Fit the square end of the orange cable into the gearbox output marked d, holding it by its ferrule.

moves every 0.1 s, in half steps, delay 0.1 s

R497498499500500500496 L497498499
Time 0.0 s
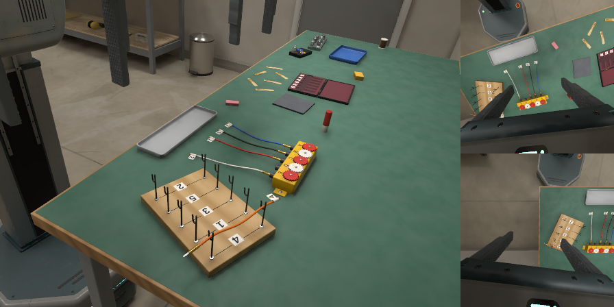C535 R458548342500600500560500580128e376495327 L518559458500600500560500580128e506505541

R500504500499506498500 L498498501
R505510501501514497493
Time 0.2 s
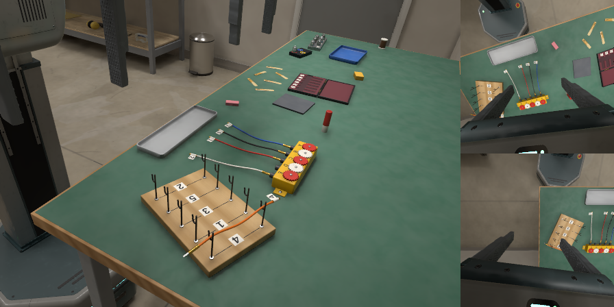C535 R459548342500600500560500580124e376495327 L519559458500600500560500580128e506505541

R514522503500526496500 L499498505
R524530504500538493493 L500498507
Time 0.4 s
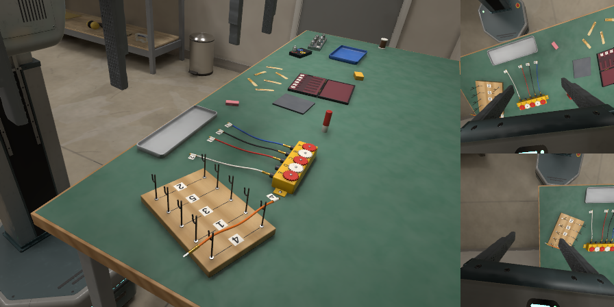C535 R459550342501600500564499576117e376496327 L519559458500600500560500580128e506505541

R529536506499546491500 L500498512
R531540505501550490493 L501498513
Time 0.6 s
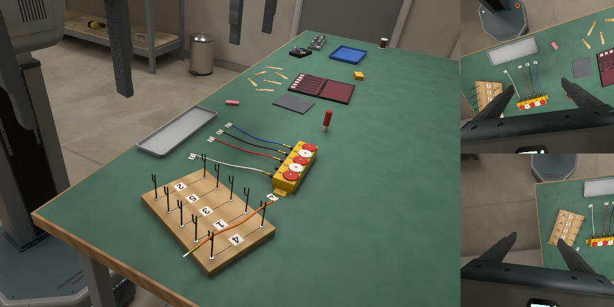C535 R462552343503600500573498569110e377497327 L519560459500600500560500580128e506506542

R531540505500550488500 L503498517
R531540505500550488493 L504496519
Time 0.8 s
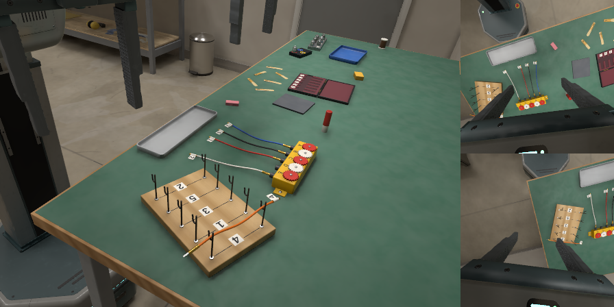C535 R464556343505600499581496558103e377498326 L519560460500600500560500580128e506506543

R531540505500550488500 L505496520
R533542504500552488493 L506498522
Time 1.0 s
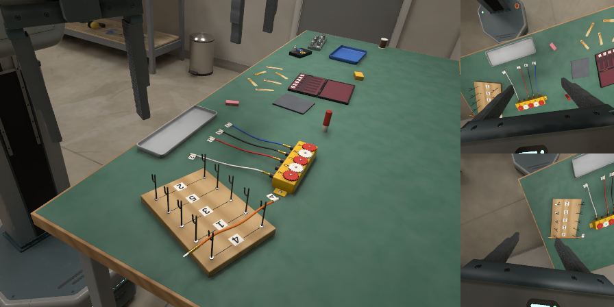C535 R467559343508600498588494547096e378500326 L520559461500600500560500580128e506506544

R533542504500552488500 L506498522
R532542502500552488493e520512506 L505498523
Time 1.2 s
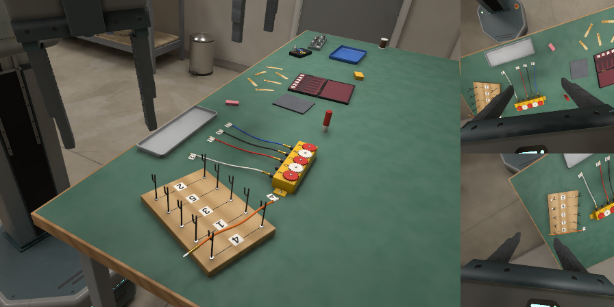C535 R470562343510599497594491534089e379501326 L520559463500600500560500580128e505506546

R530540503501550490500 L505498523
R530540503501550490494 L505498523
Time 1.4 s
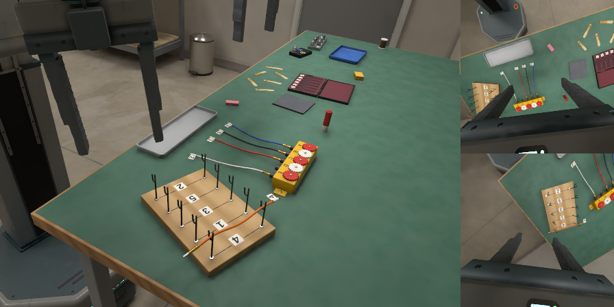C535 R472566344512599495597489521082e380502327 L521559465500600500560500580128e505507547

R530540503500550488500 L505498520
R530540503500550488493 L505498520
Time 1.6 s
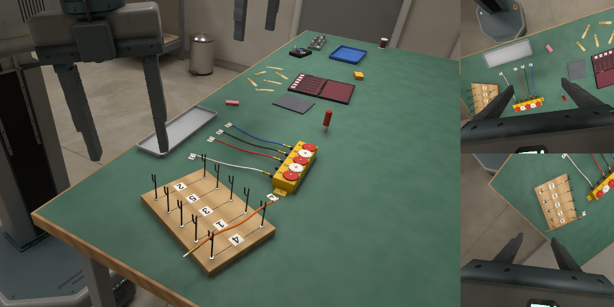C535 R475569344514599494599486508076e382503327 L522559467500600500560500580128e505507549

R530542503498550489500 L504498519
R530540503500552488493 L503498517
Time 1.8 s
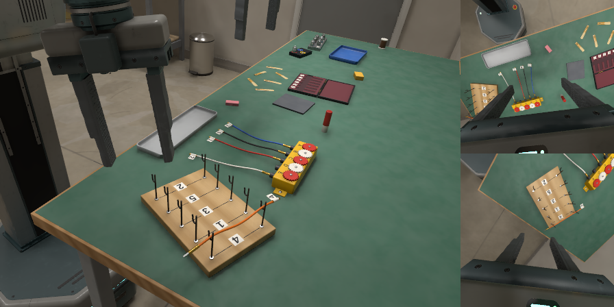C535 R477572344516598492599484495069e384504328 L522559468500600500560500580128e504508550

R530540503500552488500 L502498515
R530540503500552488493 L500498512
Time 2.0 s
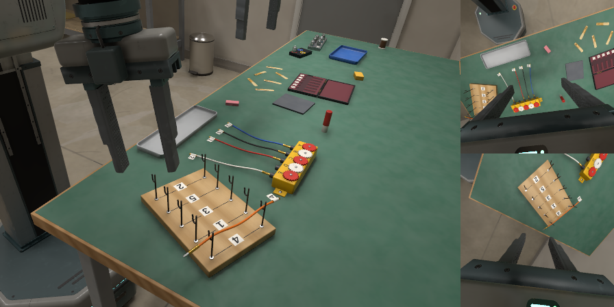C535 R480575344517598489596481481062e385505329 L523560469500600500560500580128e504508551

R530542503501550490500 L500498507
R529542501499550491493
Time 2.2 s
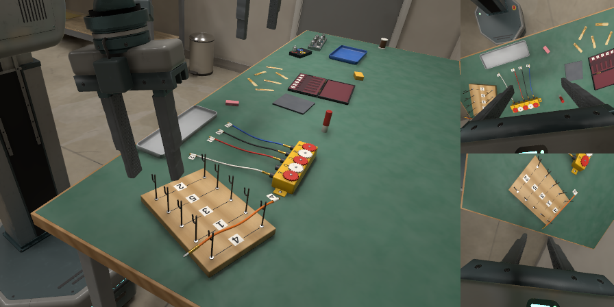C535 R482578345518597487592479468055e388507330 L523560470500600500560500580128e504508551

R531540500500550488500
R529540501500550488493
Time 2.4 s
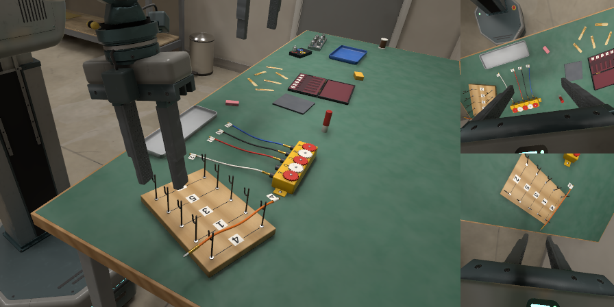C535 R485582345518597484587476456048e390508331 L523560470500600500560500580128e504508552

R529540501500552488500 L497496502
R527540502498552489494
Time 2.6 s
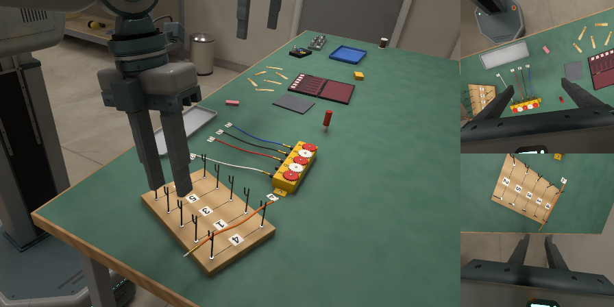C535 R487585345519597482579474445041e393510332 L523560470500600500560500580128e504508552

R529540501498550489500
R526542501499544491495
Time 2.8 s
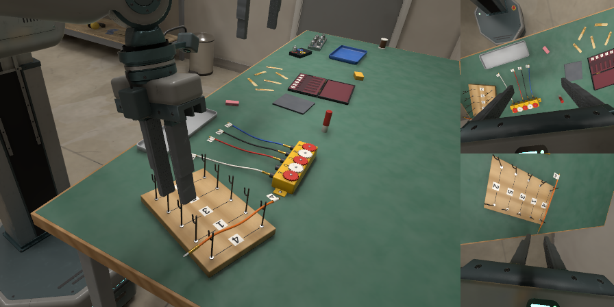C535 R489588345519596479570472435035e396511334 L523559470500600500560500580128e504508552

R522544498500536493500e534524521
R517544494500528493500
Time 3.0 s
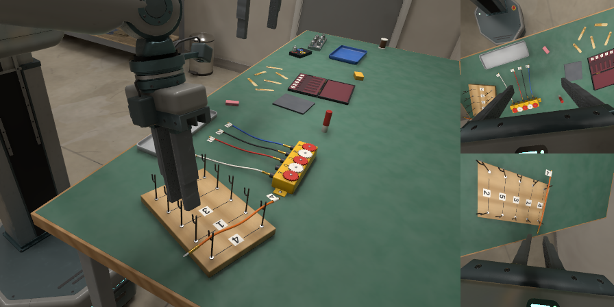C535 R492592345518596477562471427030e398513336 L523559470500600500560500580128e504508552

R512536493500518496500 L496498498
hold
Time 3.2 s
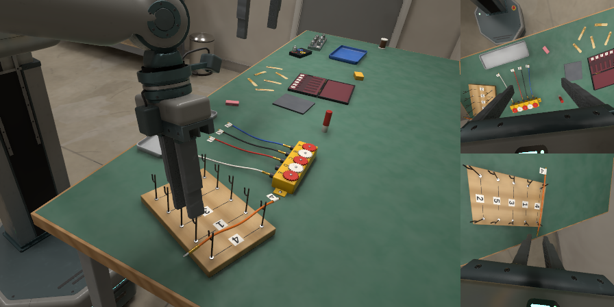C535 R493595344518595476557470424030e400515337 L523559470500600500560500580128e504508552

hold
R498502501
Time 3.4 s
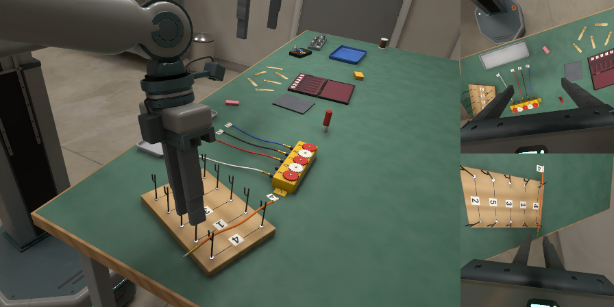C535 R493596344518595476556470423030e401515337 L523560470500600500560500580128e504508552

hold
hold
hold
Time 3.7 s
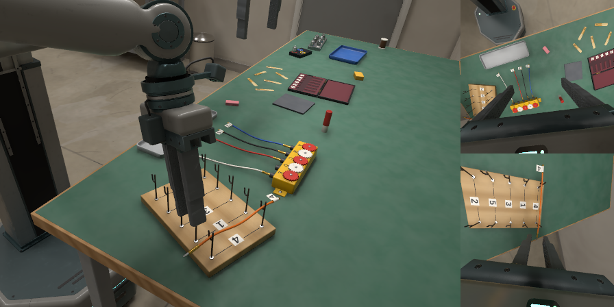C535 R494597344518595476556470423030e401516337 L523560470500600500560500580128e504508552

R497498499
hold
R495496499 L493496500
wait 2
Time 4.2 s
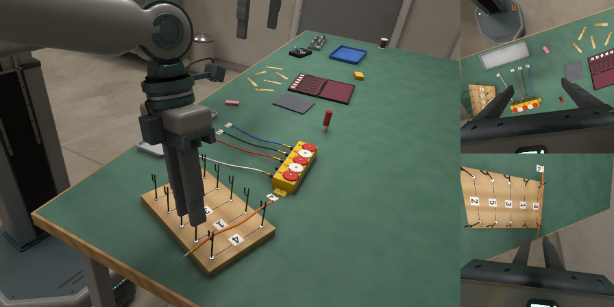C535 R493597344518595476556470423030e400515337 L523559470500600500560500580128e504508552

hold
L497496499
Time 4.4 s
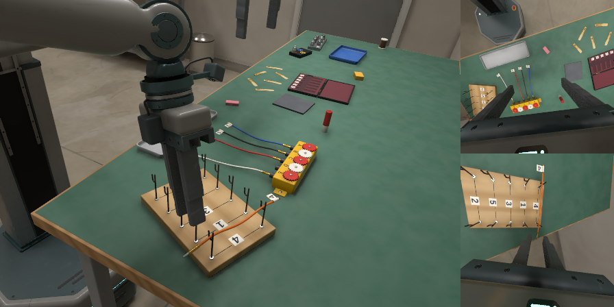C535 R493596344518595476556470423030e400515337 L523559470500600500560500580128e504508552

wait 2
R500512496500500500497
R502526492
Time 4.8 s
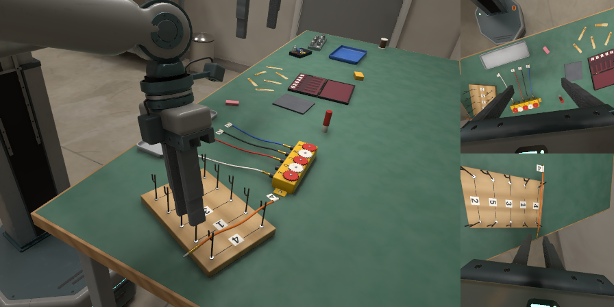C535 R493597344518595476556470423030e400515337 L523559470500600500560500580128e504508552

R506544487502500499500
R509556483501500497493
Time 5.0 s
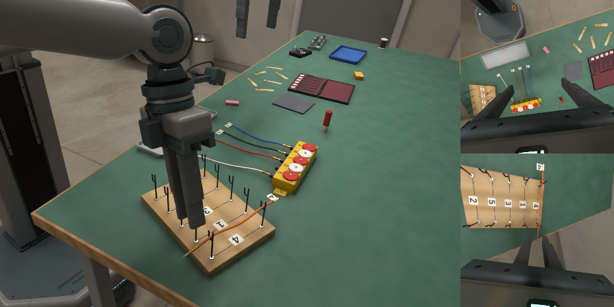C535 R494599343518595476556470423027e401517337 L523559470500600500560500580128e504508552

R509558480
R509554483
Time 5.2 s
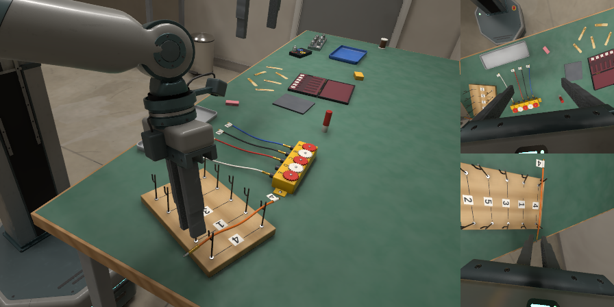C535 R495604342518595476556470423020e401521337 L523559470500600500560500580128e504508552

R506544487
R504532491
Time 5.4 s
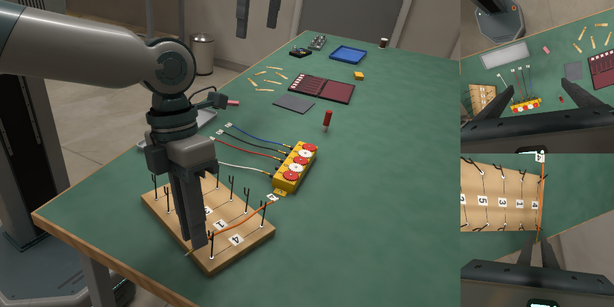C535 R496608341518595476556470423020e402523337 L523559470500600500560500580128e504508552

R501518495
R498510497500500500497
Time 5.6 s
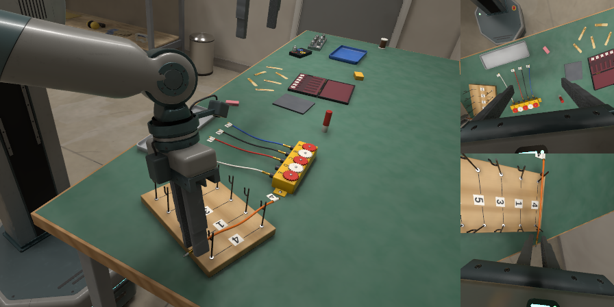C535 R496610340519595476556470423020e403525338 L523559470500600500560500580128e504508552

R497502499500500500497
R497500499
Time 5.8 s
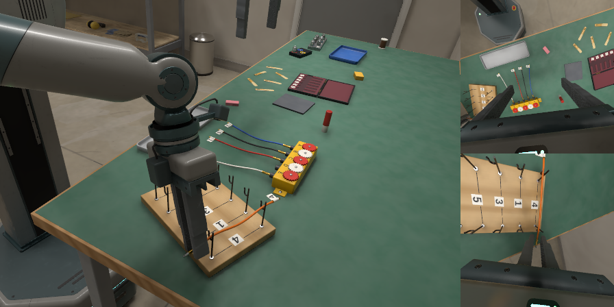C535 R496611340519595476556470423017e403525338 L523559470500600500560500580128e504508552

hold
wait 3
R497498499500500500483
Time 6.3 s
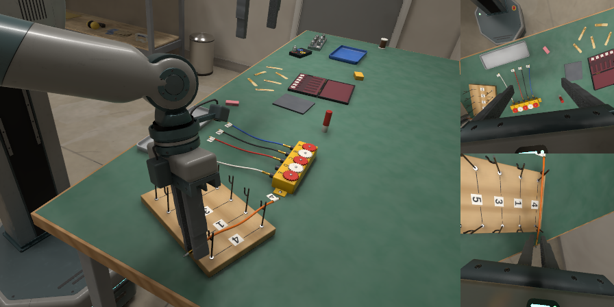C535 R496611340519595476556470423017e403525338 L523559470500600500560500580128e504508552

hold
hold
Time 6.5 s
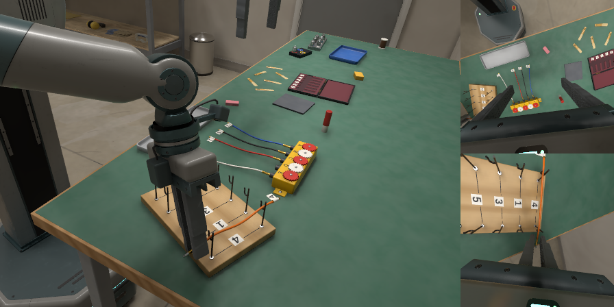C535 R496611340518595476556470423004e403525338 L523559470500600500560500580128e504508552

hold
R498488501
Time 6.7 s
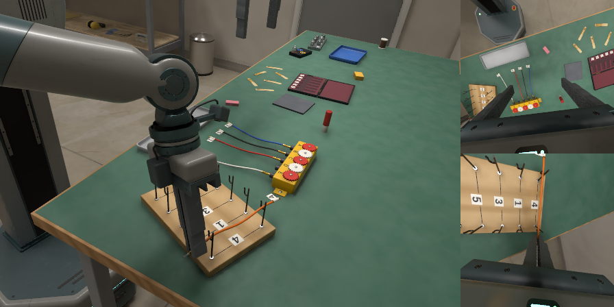C535 R496611340518595476556470423004e403525338 L523559470500600500560500580128e504508552

R499470503
R504446507
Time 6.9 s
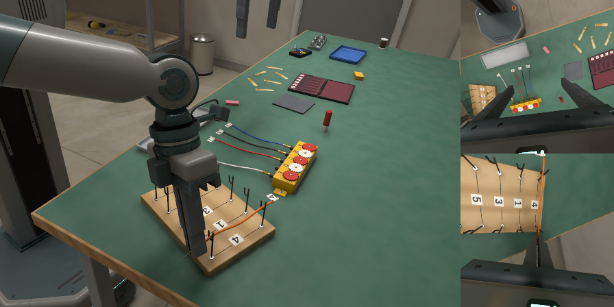C535 R496610340518595476556470423004e403524338 L523559470500600500560500580128e504508552

R513420513
R526400524
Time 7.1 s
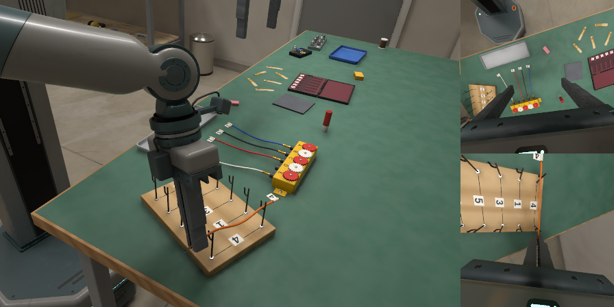C535 R497605341519595476556470423004e403522338 L523559470500600500560500580128e504508552

R541386536
R555384549
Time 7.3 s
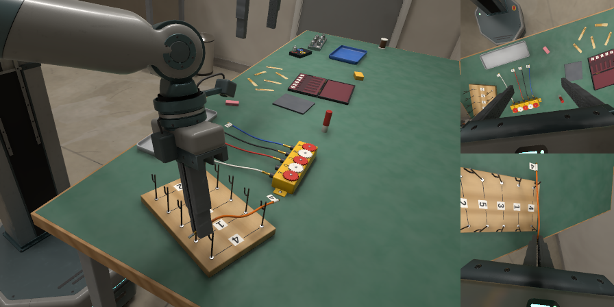C535 R500597343519595476556470423004e405518340 L523559470500600500560500580128e504508552

R565384557
R571392563
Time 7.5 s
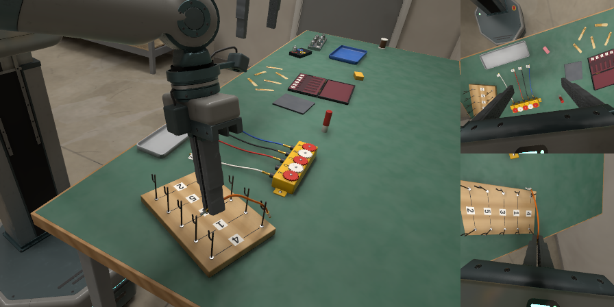C535 R505588347518595476556470423004e409514345 L523559470500600500560500580128e504508552

R572396564
R566408558
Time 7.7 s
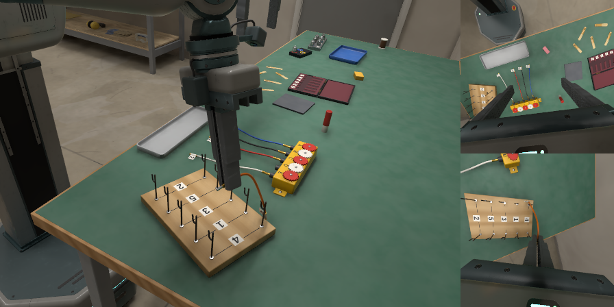C535 R510580352518595476556470423004e414510351 L523559470500600500560500580128e504508552

R556420550
R539442537
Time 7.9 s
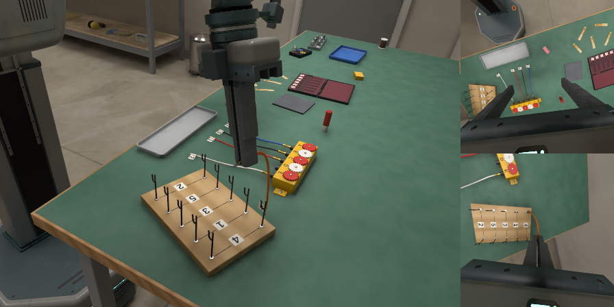C535 R515574356518595476556470423004e419508358 L523559470500600500560500580128e504508551

R522464522
hold
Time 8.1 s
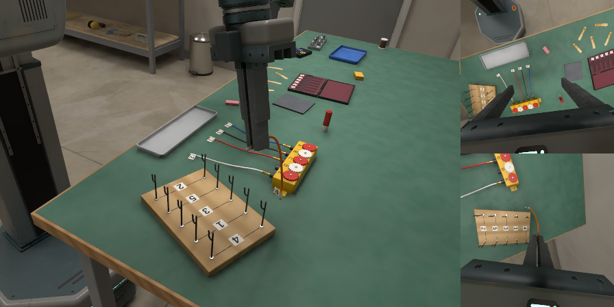C535 R518570359518595476556470423004e421507362 L523559470500600500560500580128e504508551

hold
hold
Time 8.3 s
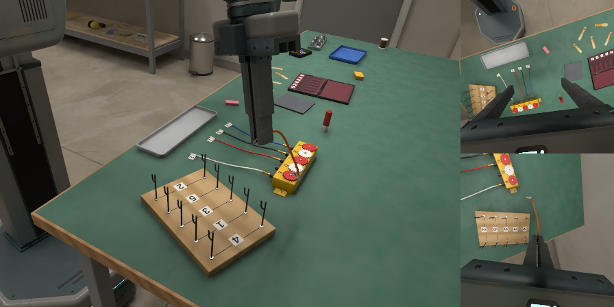C535 R519569359518595476556470423004e421506362 L523559470500600500560500580128e504508551

hold
hold
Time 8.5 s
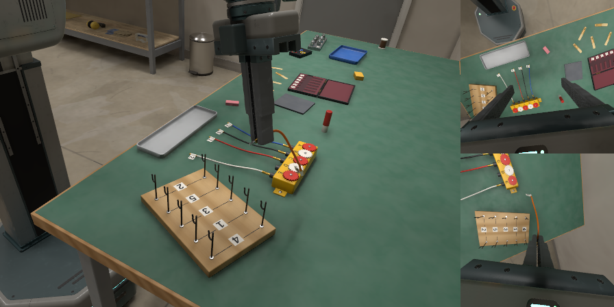C535 R519569359518595476556470423004e421506362 L523559470500600500560500580128e504508551

hold
hold
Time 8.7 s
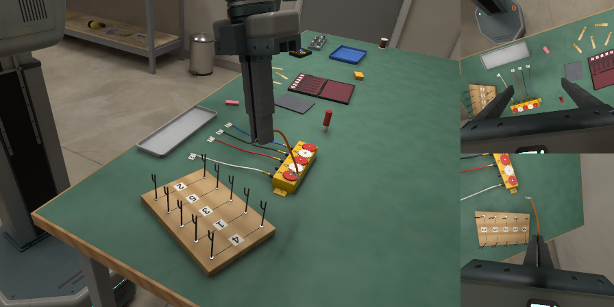C535 R519569359518595476556470423004e421506362 L523559470500600500560500580128e504508551

hold
hold
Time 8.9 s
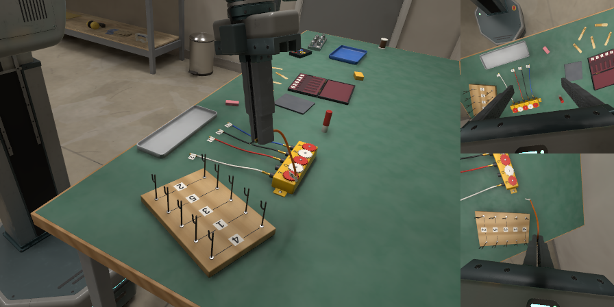C535 R519569359518595476556470423004e421506362 L523559470500600500560500580128e504508551

hold
hold
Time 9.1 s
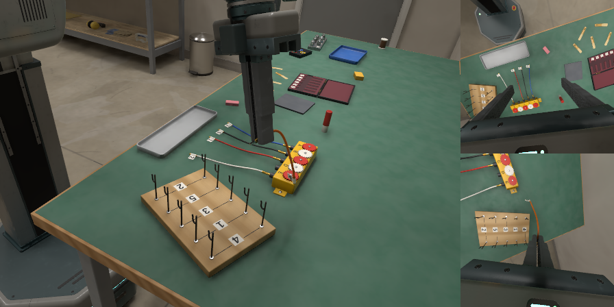C535 R519569359518595476556470423004e421506362 L523559470500600500560500580128e504508551

hold
hold
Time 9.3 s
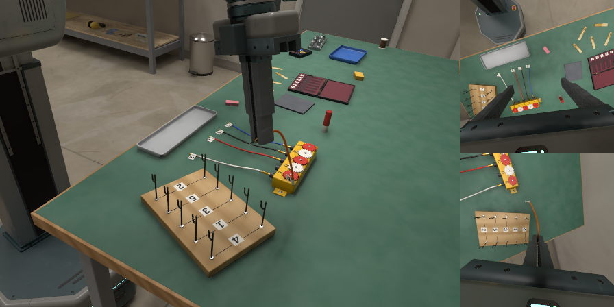C535 R519569359518595476556470423004e421506362 L523559470500600500560500580128e504508551

hold
hold
